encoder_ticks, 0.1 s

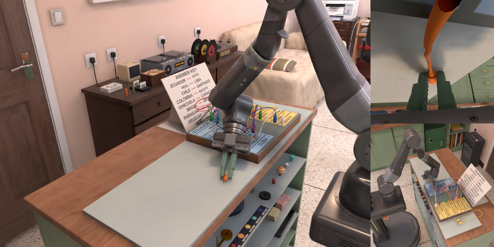R joints -2 44 98 49 64 42, 422 121 28, -21 67 -71, -96 -30 0, 11. Torso joints 464. Base. Camera 38 799 562, 56 -71 -43, -80 -60 -4
2027,2543,3163,2607,2775,2524,11,464,0,0,2048

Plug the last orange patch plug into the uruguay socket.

2026,2536,3164,2605,2779,2530,0,464,0,0,2048
